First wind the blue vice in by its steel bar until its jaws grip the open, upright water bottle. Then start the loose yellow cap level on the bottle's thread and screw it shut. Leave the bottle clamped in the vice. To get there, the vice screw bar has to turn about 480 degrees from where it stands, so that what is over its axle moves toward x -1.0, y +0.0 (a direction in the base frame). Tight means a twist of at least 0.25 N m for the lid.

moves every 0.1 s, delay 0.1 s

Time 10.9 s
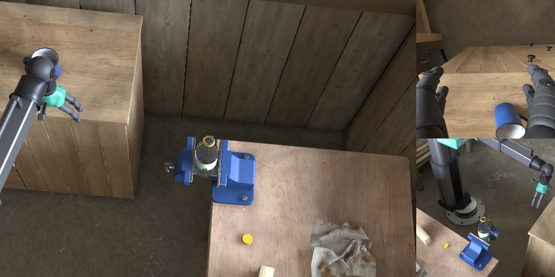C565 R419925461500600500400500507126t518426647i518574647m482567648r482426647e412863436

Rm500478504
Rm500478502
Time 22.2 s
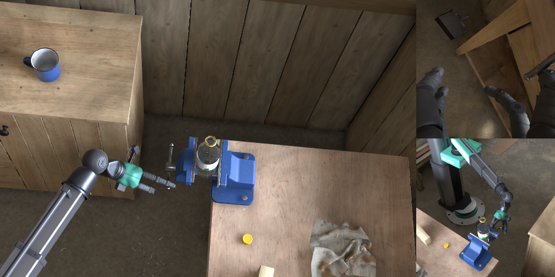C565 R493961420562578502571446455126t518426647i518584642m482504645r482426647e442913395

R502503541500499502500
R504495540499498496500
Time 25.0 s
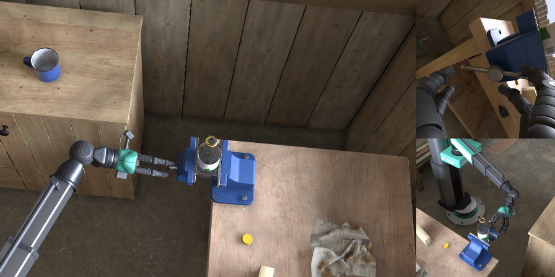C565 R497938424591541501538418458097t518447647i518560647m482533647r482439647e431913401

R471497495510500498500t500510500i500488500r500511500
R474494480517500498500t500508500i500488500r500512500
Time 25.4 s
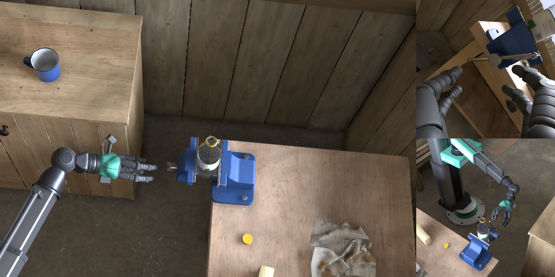C565 R488936419592538509536426443074t518457647i518547647m482535647r482452647e422913394

R516492458525498500500i500495500r500511500
R523493460523497501500t500504500i500495500r500505500
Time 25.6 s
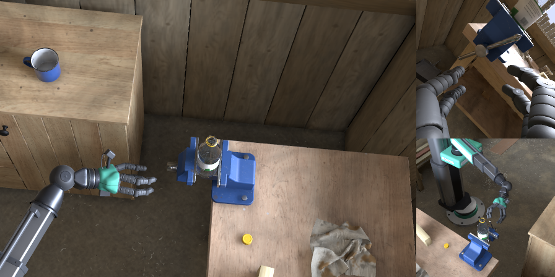C565 R490934410592535517536438430064t518460647i518540647m482535647r482459647e422913381

R530494462521497502500t500501500i500499500m500499500r500501500
R535495464518497502500t500509498i500486498m500487497r500512498
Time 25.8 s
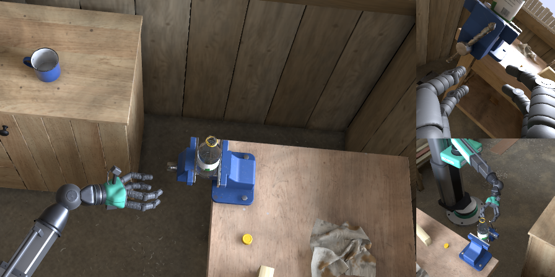C565 R496933402591533525539452422060t518462647i518539647m482535647r482462647e426913368

R540496466516497503500t500502500i500497500m500500499r500502500
R543496468514497503500t500508499i500489498m500491498r500512498
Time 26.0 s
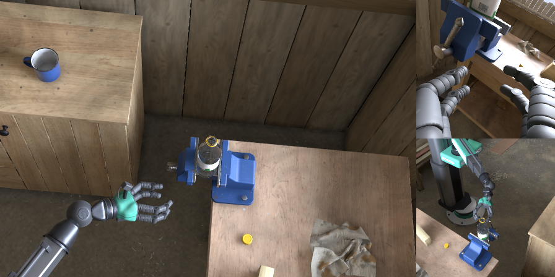C565 R506932392589531533542466416048t518467646i518532646m482529645r482468646e437913352

R545497470512497503500t500498501i500504501m500507501r500496501
R548498472511497503500
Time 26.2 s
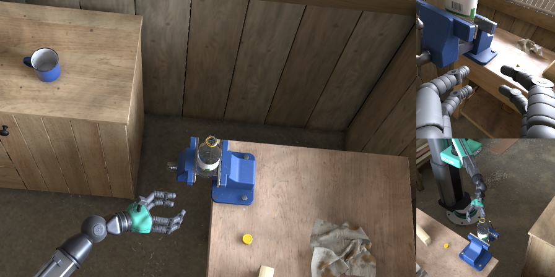C565 R516931386588530538545476414045t518469646i518530646m482529645r482471646e446913344

R550498474510497504500r500494501
R551499475509497504500t500498500
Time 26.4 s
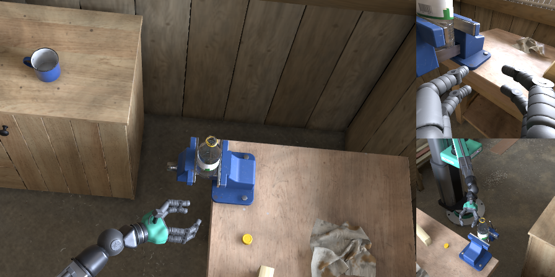C565 R527931380586529542548484414053t518465647i518535647m482535646r482465647e457913337

R552499477508497503500
R553499479507498503500
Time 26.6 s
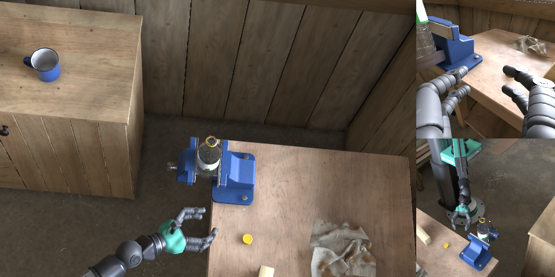C565 R536931376584529545550489414054t518465647i518535647m482535646r482465647e462913334

R550499483506498503500
R543499487505498502500
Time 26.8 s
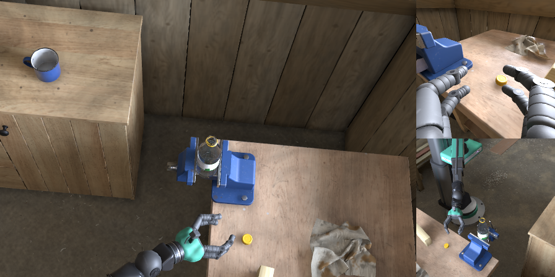C565 R550930372583528549552496415055t518464647i518535647m482535646r482465647e479913327

R533500491503499502500
R523500495502499501500
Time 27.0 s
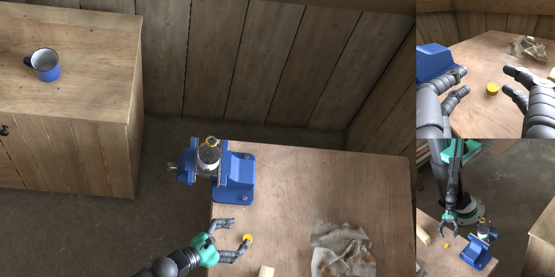C565 R557930370582528550553499415055t518464647i518535647m482535646r482465647e484913326

R511500498
R503500499
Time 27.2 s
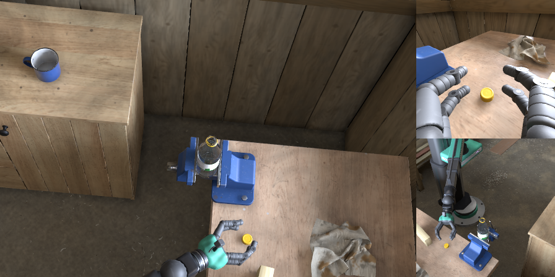C565 R561930369581528551553500415055t518464647i518535647m482535646r482465647e489913324

hold
hold
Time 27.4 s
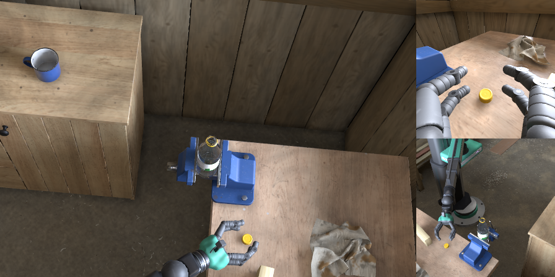C565 R561930369581528551553500415055t518464647i518535647m482535646r482465647e490913324

R503505503499500502500t500505500i500495500m500495500r500505500
R507510505497500504500
R509514506496500506500t500505500i500495500m500495500r500505500
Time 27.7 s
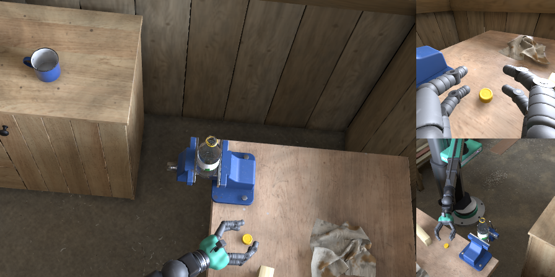C565 R562931369581529551553500415053t518465647i518534647m482535646r482466647e491913325

R508516506496500507500t500504499i500494499m500494499r500506499
R506515504496500507500t500514496i500480494m500480495r500520494
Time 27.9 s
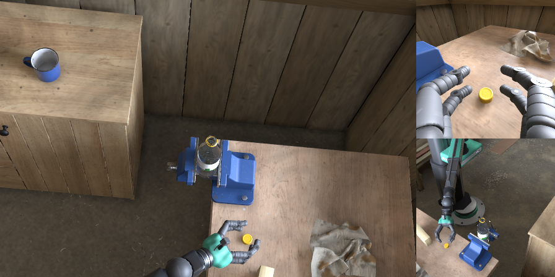C565 R564934371579534550553500415046t518469647i518531647m482531646r482469647e494913327

R504513503497500506500t500504499i500494499m500494499r500506499
R502510502497500504500t500497501i500505501m500505501r500495501
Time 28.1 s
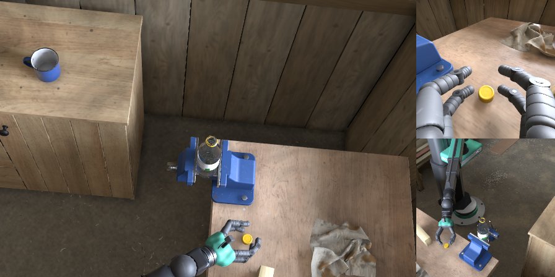C565 R565938372577540549553500415034t518474645i518524645m482524645r482476645e496913328

R501507501498500503500m500511503r500489503
R502505501499500502500m500509502r500491502
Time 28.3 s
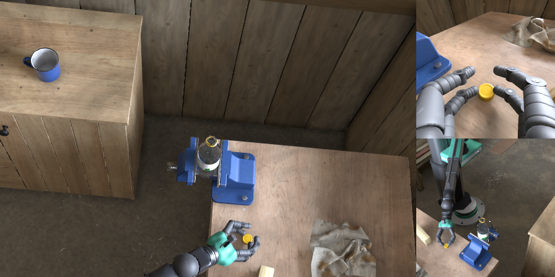C565 R565940372576544548553500415031t518475645i518522645m482523645r482478645e498913329

Rm500503501r500497501
hold
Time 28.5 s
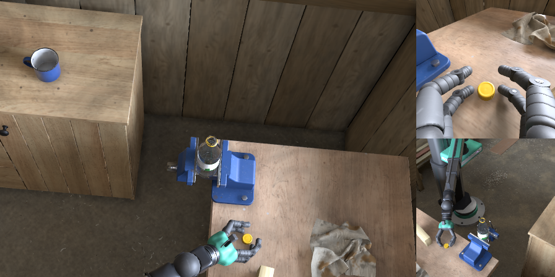C565 R566941372575545548553500415040t518472646i518528646m482529647r482471647e498913330

Rm500499500r500501500
Rt500504501i500497501m500495500r500505500
Rt500511501i500489501m500488500r500513500
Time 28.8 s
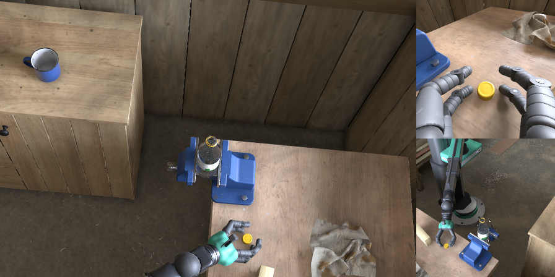C565 R566941372575546547553500415041t518472646i518529646m482530647r482470647e498913330

R500501500t500512500i500488500m500488500r500513500
Rt500506500i500489500m500489500r500506500
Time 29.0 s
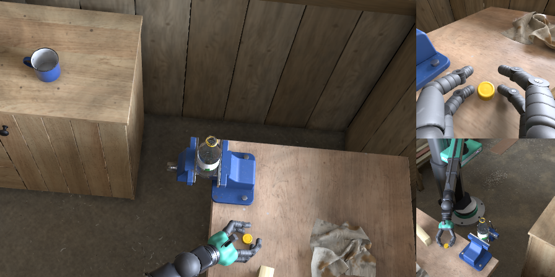C565 R566941372575546547553500415028t518479647i518523647m482523647r482478647e498913330

Rt500505499m500500499r500500499
R500501500500500500500i500497498m500493497r500508497
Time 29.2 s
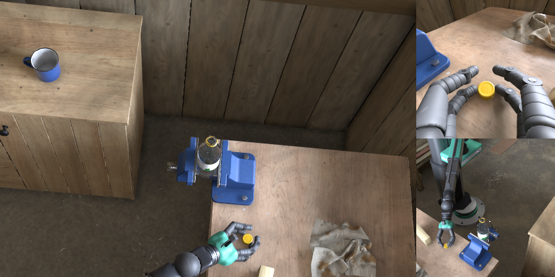C565 R566941372575546547553500415019t518483647i518518647m482522648r482478648e498913330

Rt500507497i500493496m500487495r500514495
Rt500509496i500488494m500481493r500520493
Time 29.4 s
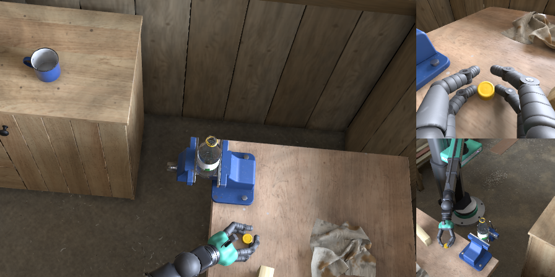C565 R566941372575546547553500415014t518485646i518515646m482522647r482478647e498913330

R500499500t500508496i500489495m500481493r500520493
R500496500i500493497e500496500
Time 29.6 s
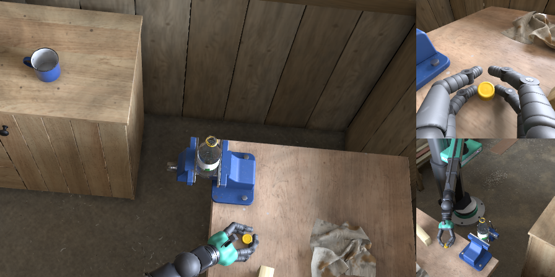C565 R566941372575546547553500415003t518490644i518509643m482521647r482479647e498913330

R500491500t500502499i500497499e501490500
R500486500t500495502i500507503m500492498r500509498e501485500
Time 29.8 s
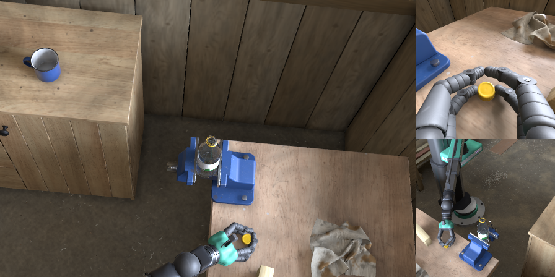C565 R566940372575546547553500415000t518493643i518506642m482521647r482480647e498912330

R500482500t500494503i500508504m500493499r500507499e500482500
R500478500m500493498r500507498e500480500
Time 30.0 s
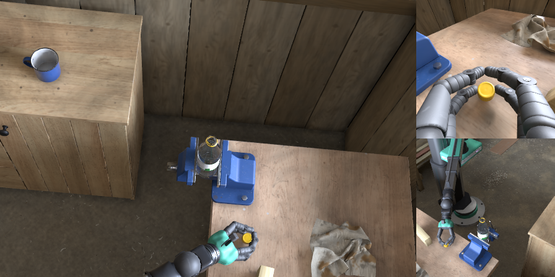C565 R566937372575546547553500415000t518492643i518507642m482522647r482479647e498909330

R500474500t500502499i500498499m500486496r500514495e499478500
R500473500t500507497i500490495m500480493r500520493e499478499
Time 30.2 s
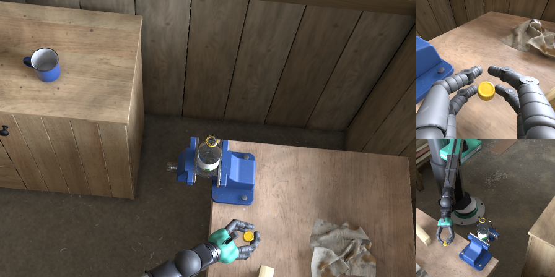C565 R566933372575546547553500415009t518487645i518512645m482522647r482479647e498905330

R500474500t500507497e499479500
R500475500r500519493e500479500
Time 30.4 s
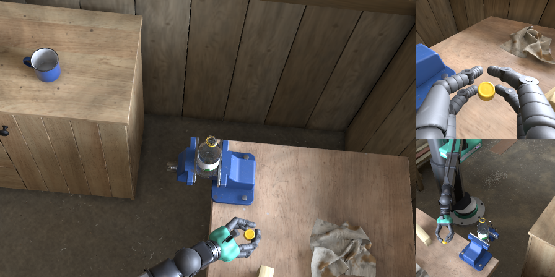C565 R566926372576544548553500415000t518492643i518506642m482522647r482480647e498897329

R500476500t500502499i500497499e500479500
R500475500t500496502i500506503m500490497r500509497e500479500
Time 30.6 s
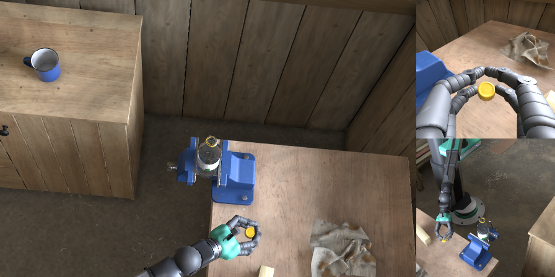C565 R566921372576544548553500415000t518493643i518506642m482522647r482480647e498892329

R500475500t500494502i500508503m500493498r500507498e500479500
R500476500r500507498e500479500
